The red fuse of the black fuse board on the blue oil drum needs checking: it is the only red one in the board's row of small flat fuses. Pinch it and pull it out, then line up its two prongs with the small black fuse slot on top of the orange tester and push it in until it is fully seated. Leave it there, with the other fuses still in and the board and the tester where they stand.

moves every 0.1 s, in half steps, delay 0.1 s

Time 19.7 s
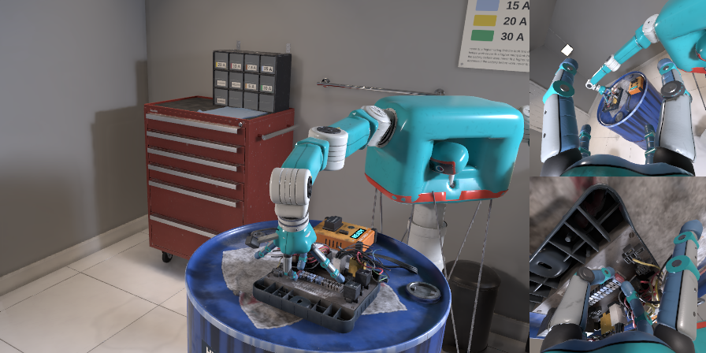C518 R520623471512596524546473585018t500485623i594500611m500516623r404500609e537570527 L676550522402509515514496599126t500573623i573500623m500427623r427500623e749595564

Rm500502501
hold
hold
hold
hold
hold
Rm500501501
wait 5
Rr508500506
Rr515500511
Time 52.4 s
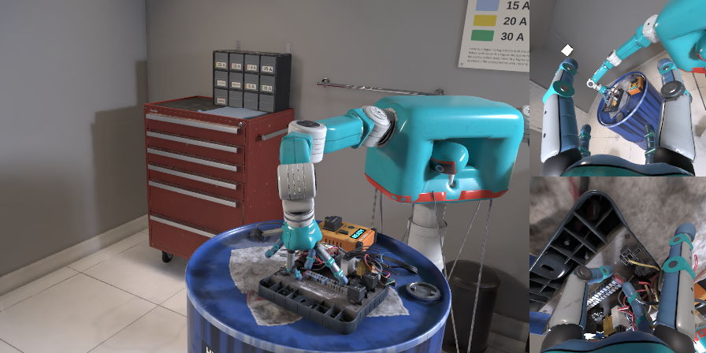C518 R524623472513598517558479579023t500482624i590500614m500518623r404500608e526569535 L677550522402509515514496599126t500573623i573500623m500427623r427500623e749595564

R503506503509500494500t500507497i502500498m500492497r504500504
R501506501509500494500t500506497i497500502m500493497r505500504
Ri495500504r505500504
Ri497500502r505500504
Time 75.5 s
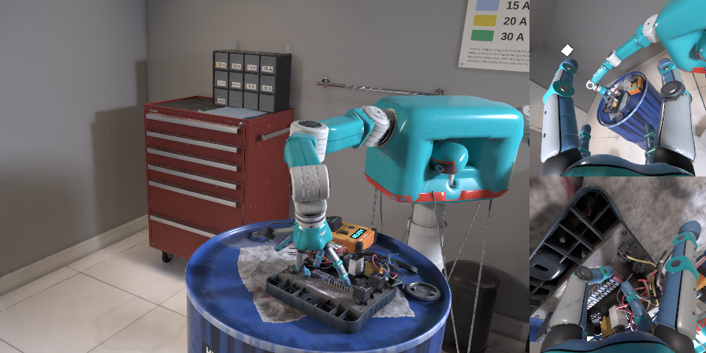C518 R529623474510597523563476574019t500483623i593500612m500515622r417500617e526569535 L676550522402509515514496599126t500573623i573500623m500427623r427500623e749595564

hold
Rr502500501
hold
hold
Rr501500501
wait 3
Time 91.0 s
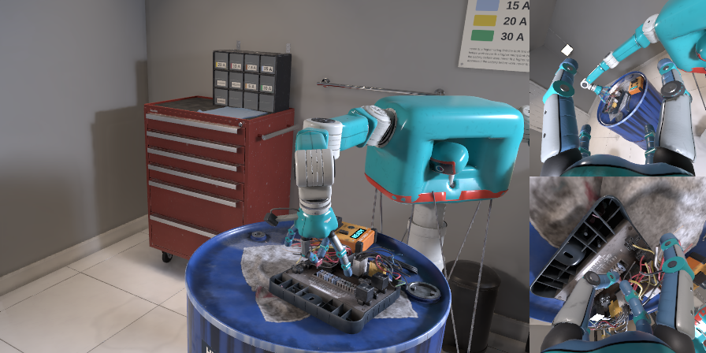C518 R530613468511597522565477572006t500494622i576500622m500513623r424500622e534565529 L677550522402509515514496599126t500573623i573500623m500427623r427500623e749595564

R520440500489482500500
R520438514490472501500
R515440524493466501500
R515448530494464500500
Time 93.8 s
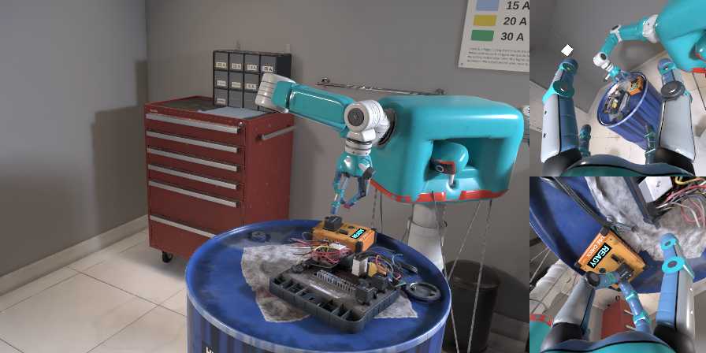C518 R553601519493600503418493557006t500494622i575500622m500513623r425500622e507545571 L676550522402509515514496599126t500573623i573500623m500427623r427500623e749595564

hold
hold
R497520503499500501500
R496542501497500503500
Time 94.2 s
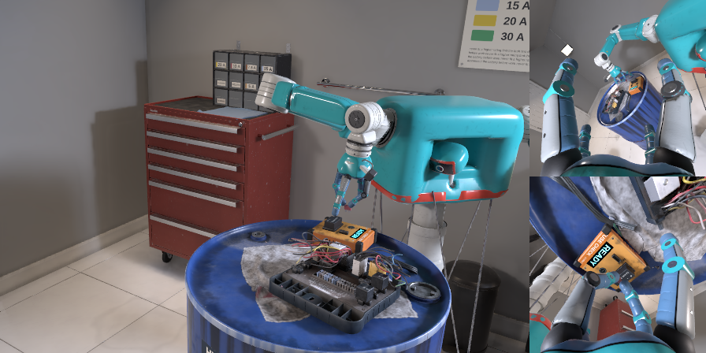C518 R554603520493600503416493554006t500494622i575500622m500513623r425500622e507545571 L676550522402509515514496599126t500573623i573500623m500427623r427500623e749595564

R494544500
R494532500
R497516503
hold
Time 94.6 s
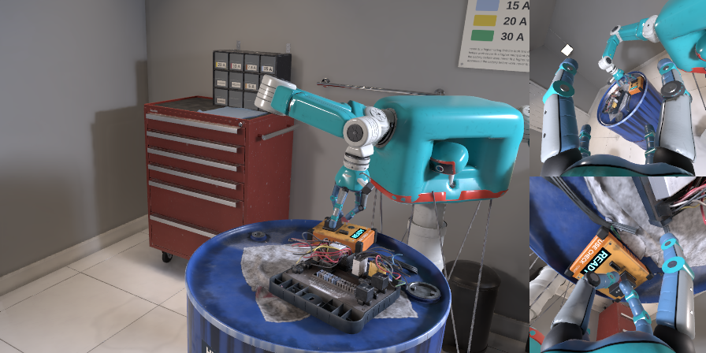C518 R553611520492600502416492554006t500494622i575500622m500513623r425500622e506546570 L676550522402509515514496599126t500573623i573500623m500427623r427500623e749595564

hold
hold
R500502500
R501508499
R503510500
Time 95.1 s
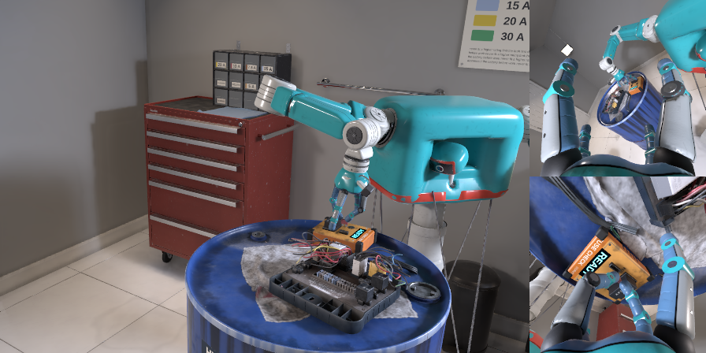C518 R553612520492600502416492554006t500494622i575500622m500513623r425500622e506546570 L676550522402509515514496599126t500573623i573500623m500427623r427500623e749595564

R501508501
R500508503
R499506501
R499504501
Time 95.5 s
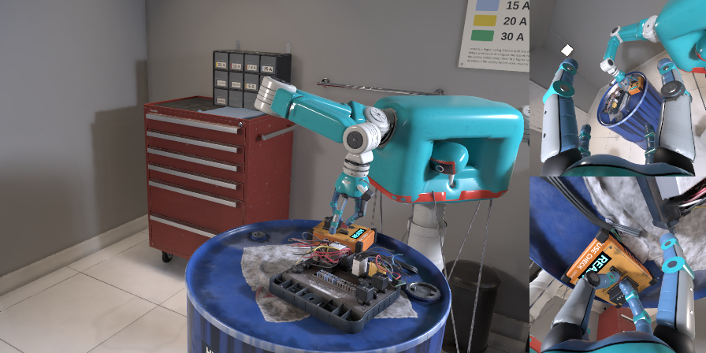C518 R553615520492600502416492554006t500494622i575500622m500513623r425500622e506547569 L676550522402509515514496599126t500573623i573500623m500427623r427500623e749595564

R499502501
hold
hold
hold
R501500501
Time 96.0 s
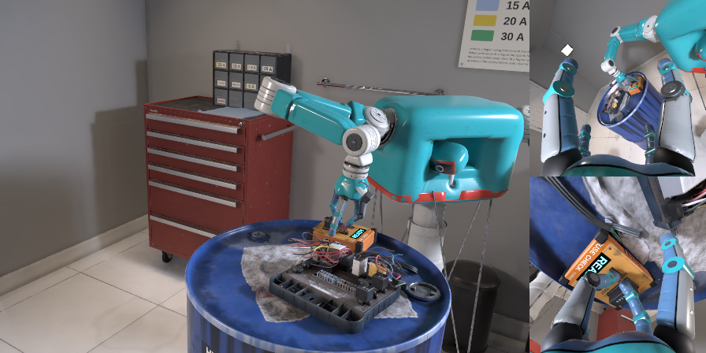C518 R553616520492600502416492554006t500494622i575500622m500513623r425500622e506547569 L676550522402509515514496599126t500573623i573500623m500427623r427500623e749595564

R503500503
R501500504
R500500503
R499502501
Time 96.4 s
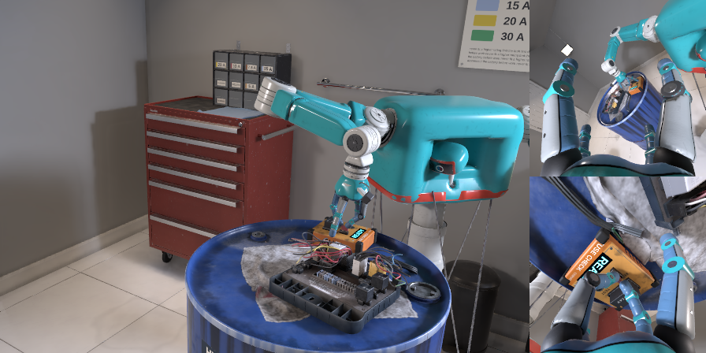C518 R553617520492600502416492554006t500494622i575500622m500513623r425500622e507548569 L676550522402509515514496599126t500573623i573500623m500427623r427500623e749595564

hold
R499500501
R499500501
hold
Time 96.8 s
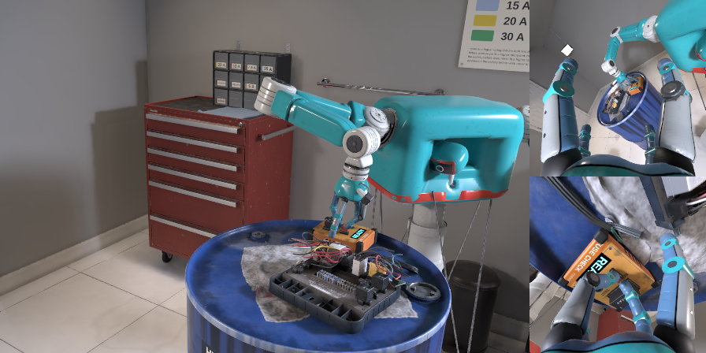C518 R553617520492600502416492554006t500494622i575500622m500513623r425500622e506548569 L676550522402509515514496599126t500573623i573500623m500427623r427500623e749595564

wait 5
R500498500
hold
hold
R500500500
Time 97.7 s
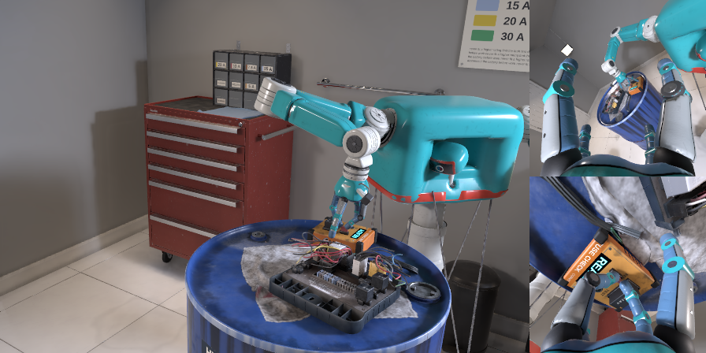C518 R553617520492600502416492554006t500494622i575500622m500513623r425500622e506548568 L676550522402509515514496599126t500573623i573500623m500427623r427500623e749595564

hold
R499498501
hold
hold
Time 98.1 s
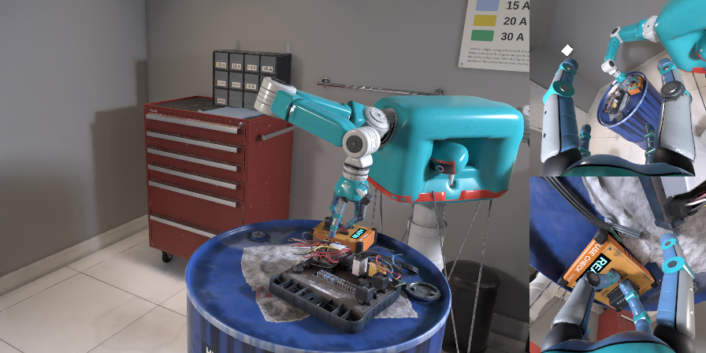C518 R553617520492600502416492554006t500494622i575500622m500513623r425500622e506548568 L676550522402509515514496599126t500573623i573500623m500427623r427500623e749595564

R501498501
hold
hold
hold
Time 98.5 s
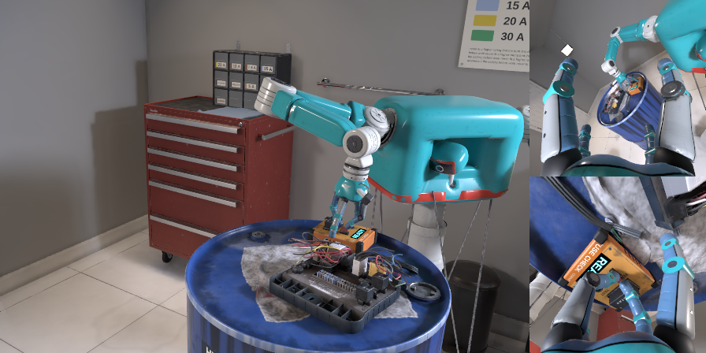C518 R553617520492600502416492554006t500494622i575500622m500513623r425500622e506548568 L676550522402509515514496599126t500573623i573500623m500427623r427500623e749595564

hold
hold
R500500500
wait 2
R500502500
hold
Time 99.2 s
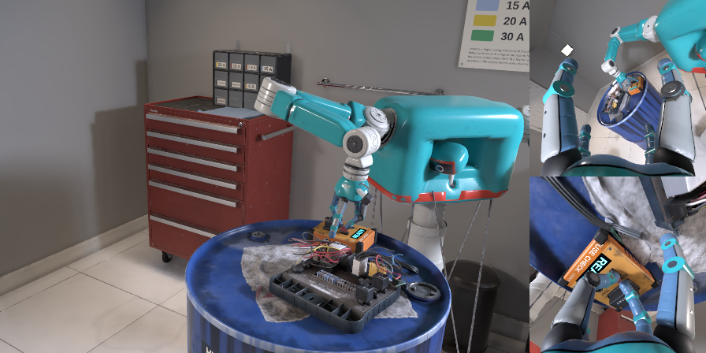C518 R553617520492600502416492554006t500494622i575500622m500513623r425500622e507548568 L676550522402509515514496599126t500573623i573500623m500427623r427500623e749595564

hold
R499502501
hold
hold
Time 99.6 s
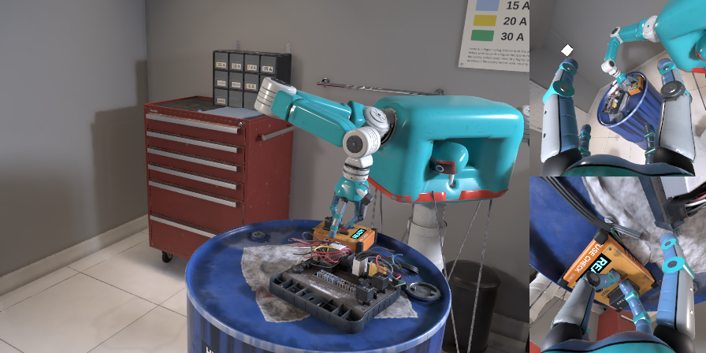C518 R553617520492600502416492554006t500494622i575500622m500513623r425500622e507548568 L677550522402509515514496599126t500573623i573500623m500427623r427500623e749595564

hold
hold
R499504501
hold
hold
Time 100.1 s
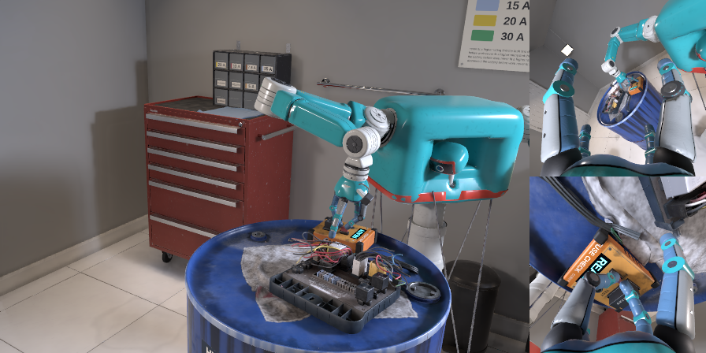C518 R553617520492600502416492554006t500494622i575500622m500513623r425500622e507548568 L677550522402509515514496599126t500573623i573500623m500427623r427500623e749595564

R499506501
hold
hold
hold
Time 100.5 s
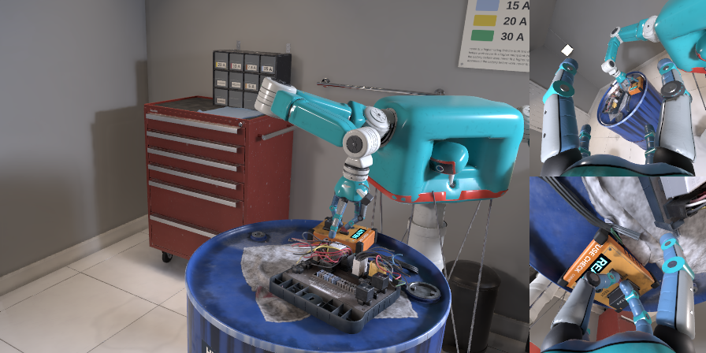C518 R553617520492600502416492554006t500494621i575500622m500513623r425500622e507548568 L677550522402509515514496599126t500573623i573500623m500427623r427500623e749595564

hold
hold
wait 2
R499508501
hold
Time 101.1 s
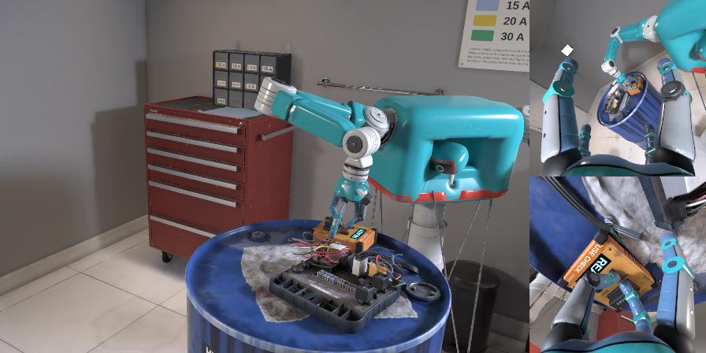C518 R553617520492600502416492554006t500494621i575500622m500513623r425500622e506548568 L677550522402509515514496599126t500573623i573500623m500427623r427500623e749595564

hold
R499510504
hold
hold
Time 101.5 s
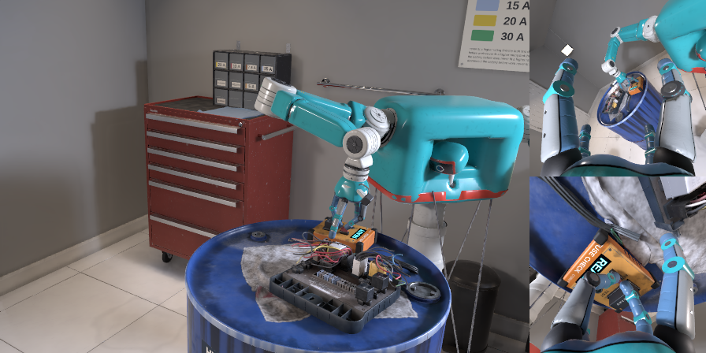C518 R553617520492600502416493554006t500495621i575500622m500514623r425500622e506548568 L677550522402509515514496599126t500573623i573500623m500427623r427500623e749595564

hold
hold
hold
hold
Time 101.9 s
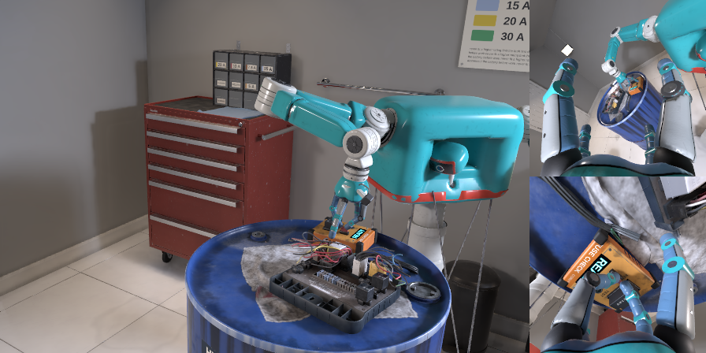C518 R553617520492600502416493554006t500495621i575500622m500514623r425500622e506548568 L677550522402509515514496599126t500573623i573500623m500427623r427500623e749595564

hold
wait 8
R500508503
R500504503
R499502504
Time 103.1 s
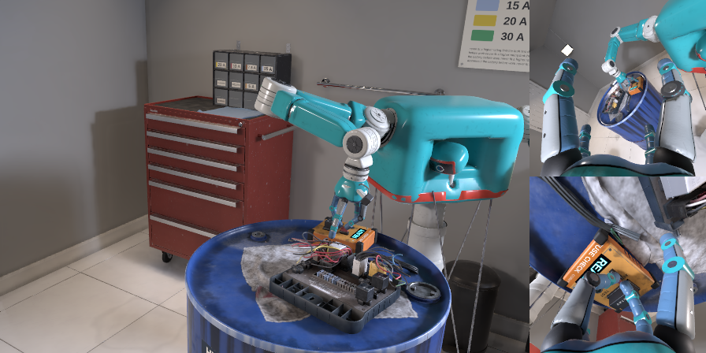C518 R553617520492600502416492554006t500495621i575500622m500514623r425500622e507548568 L677550522402509515514496599126t500573623i573500623m500427623r427500623e749595564

R499500504
hold
R500500503
hold
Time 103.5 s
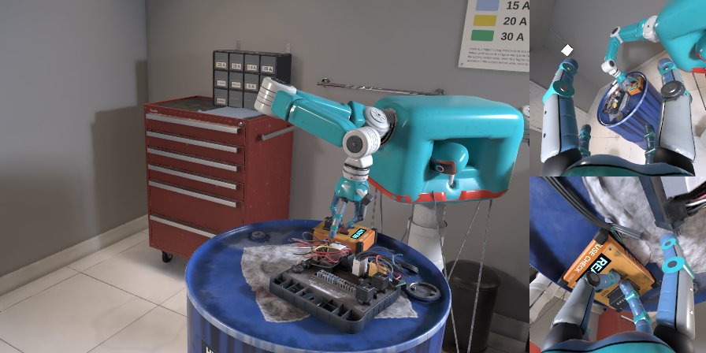C518 R553617520492600502416492554006t500495621i575500622m500514623r425500622e506548569 L676550522402509515514496599126t500573623i573500623m500427623r427500623e749595564

hold
hold
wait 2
R499498501t500509495i501500499m500482490r499500499
R499496501t500499499i509500495m500492495r491500495
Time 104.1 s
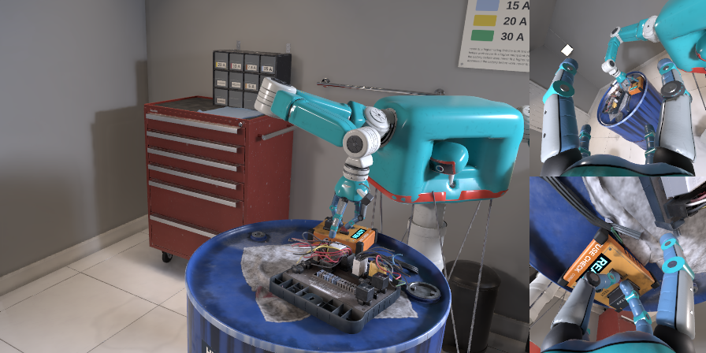C518 R553617520492600502416492554006t500495621i575500622m500514623r425500622e506548568 L676550522402509515514496599126t500573623i573500623m500427623r427500623e749595564

Rt500487501i516500490m500505499r483500490
R500494503t500483501i515500491m500511500
R500492503t500485502i510500493m500513502r489500492
R499492501i507500495m500508502r493500494
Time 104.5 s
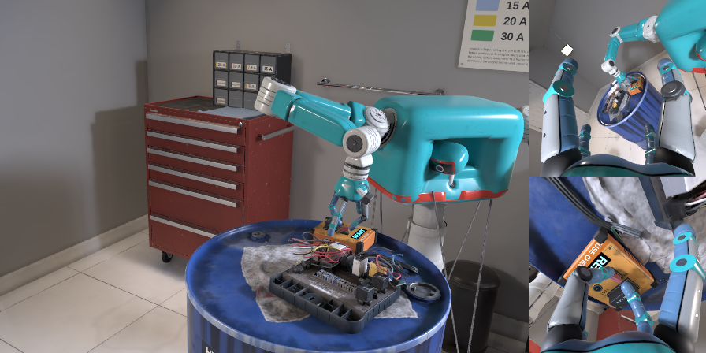C518 R553617520492600502416492554025t500481623i590500613m500519622r409500613e506548569 L676550522402509515514496599126t500573623i573500623m500427623r427500623e749595564

R500492500i505500496m500503501
R500492500
hold
Ri501500499
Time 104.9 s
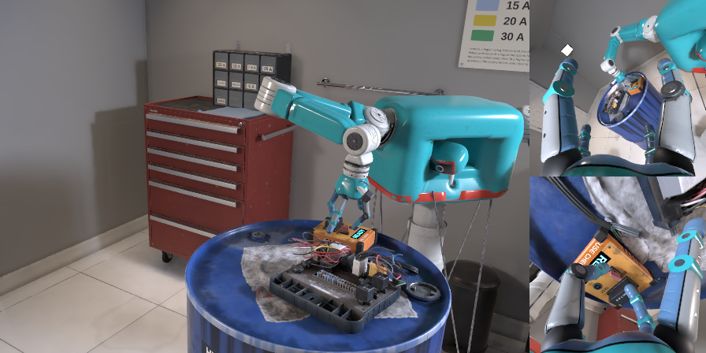C518 R553615520492600502416492554034t500476624i595500610m500524623r404500609e506547569 L676550522402509515514496599126t500573623i573500623m500427623r427500623e749595564

R500498503i502500498
hold
R500498503500498500500t500505500m500495500
R501500507500488497500t500504499i501500499m500495499r501500501
R503502511500478494500t500508497i499500500m500489496r503500503
R501502510500476494500t500503499i502500498m500497499r500500501
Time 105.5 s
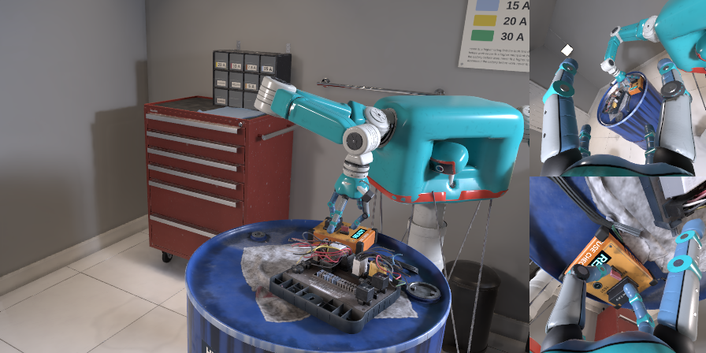C518 R553616521493600502414493551028t500479623i595500610m500521623r404500608e506547569 L676550522402509515514496599126t500573623i573500623m500427623r427500623e749595564

R499504504501480496500t500506498i501500499m500492497r502500502
R499504501500488497500t500499501i504500497m500500501r499500499
R501504501t500504498i502500499m500493497r501500500
R501502501500500500500t500497502i503500497m500505503r498500498
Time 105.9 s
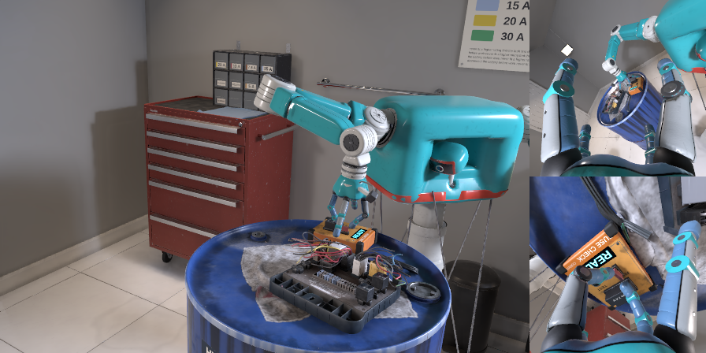C518 R554617522496600501408495538016t500484621i593500611m500514621r406500610e506546571 L676550522402509515514496599126t500573623i573500623m500427623r427500623e749595564

R500502503m500505502r497500497
Ri503500497m500507503r498500498
R499500501r498500498
Ri503500497
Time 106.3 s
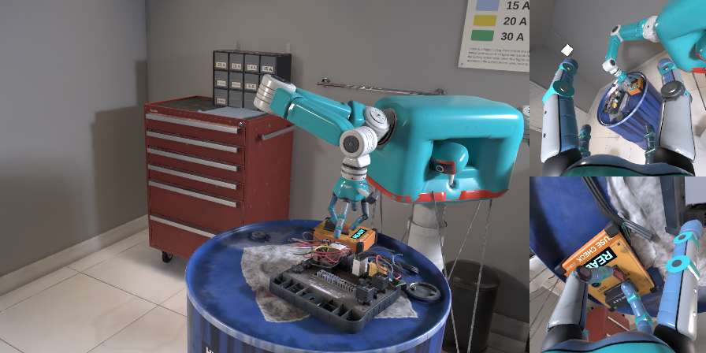C518 R554618522496600502408495538022t500482623i594500611m500517623r407500611e506546571 L676550522402509515514496599126t500573623i573500623m500427623r427500623e749595564

Ri503500497r498500498
hold
Rr498500498
Rm500503501r498500498
Rr498500498
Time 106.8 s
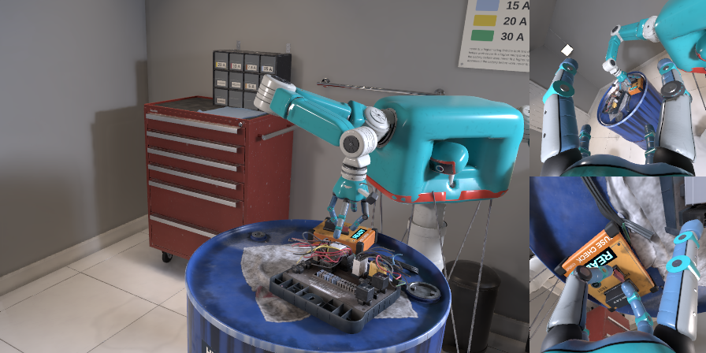C518 R554618522496600502408495538022t500481623i594500611m500517623r408500613e506546571 L677550522402509515514496599126t500573623i573500623m500427623r427500623e749595564

R500496500m500504501
R499494499
R499494499r496500497
R499494499
hold
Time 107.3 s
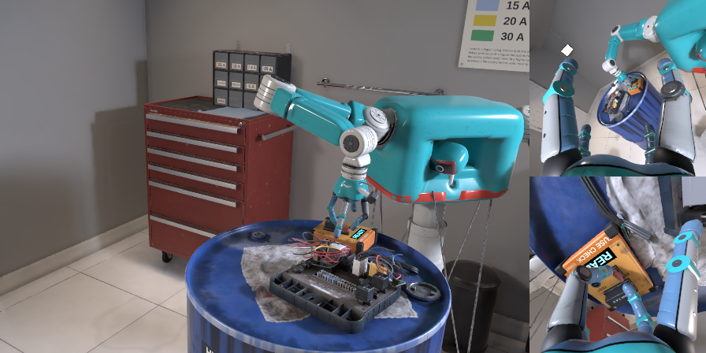C518 R554617521496600502408495538025t500481623i594500611m500520623r409500613e506546571 L676550522402509515514496599126t500573623i573500623m500427623r427500623e749595564

Rm500500501r497500497
Rm500499500r497500497
Rr497500497
R500498500m500499499
Rt500506500i503500498m500494500
Rm500494500
Rt500506500m500494500
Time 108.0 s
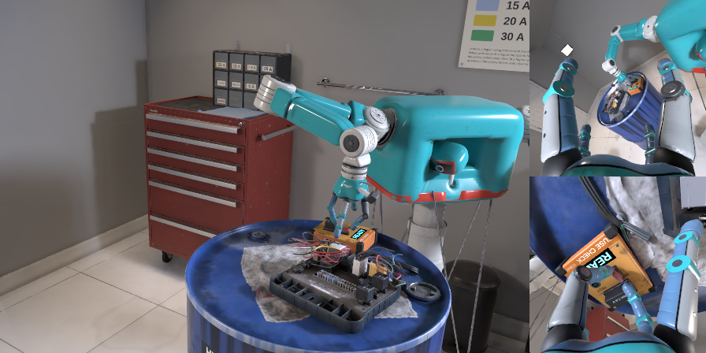C518 R554617521496600502408495538022t500483624i594500610m500518623r407500611e506546570 L676550522402509515514496599126t500573623i573500623m500427623r427500623e749595564

Rt500506499m500494499
Rt500502498m500496498
Rt500505497i498500502m500491496r498500498
Rt500505497i495500504m500491495r501500501
